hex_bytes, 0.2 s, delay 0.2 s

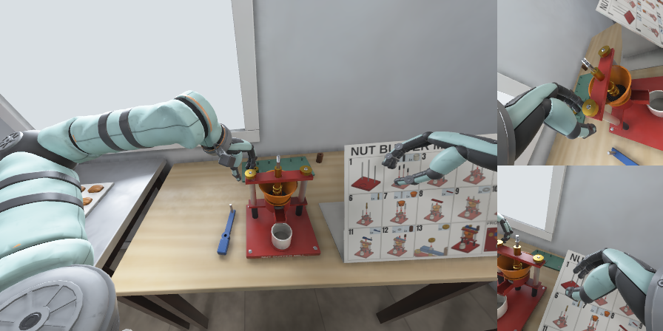R 247 216 224, -45 86 23, 15 -18 97, 26, tips 13 20 105, 20 59 105, 6 59 105. L -35 279 323, 0 100 0, -63 0 -77, 34, tips 13 -16 105, 17 -62 106, 4 -62 105. Base. Head 28 29. Camera 1325, -5 63 78, 100 9 0

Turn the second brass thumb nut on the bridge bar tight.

7EB7F67F3800800800ACB80080080080080080080080080082E71D7FD800800800985800800800800800800800800800800800800800800
